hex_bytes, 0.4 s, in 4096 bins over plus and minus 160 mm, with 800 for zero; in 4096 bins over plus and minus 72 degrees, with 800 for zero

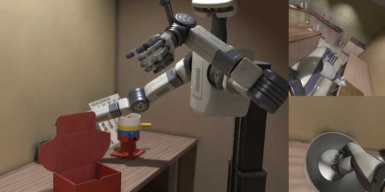R -429 690 2049, -19 97 -17, -66 0 75, 16, tips 15 25 124, 15 68 125, 6 43 74, -10 40 66, -22 39 60. L -19 97 1116, -84 46 -29, -33 -1 94, 96, tips 15 12 123, 21 -106 124, 4 -106 125, -13 -107 122, -28 -104 102. Base. Camera 723, 1 18 98, 100 -3 0

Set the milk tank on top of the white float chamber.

8007FD815800800800FFF81183C7F680E7B97EA8008008008008007F280A8007F2800800800800800800000800800800800800800800800800800800800800800800800800800
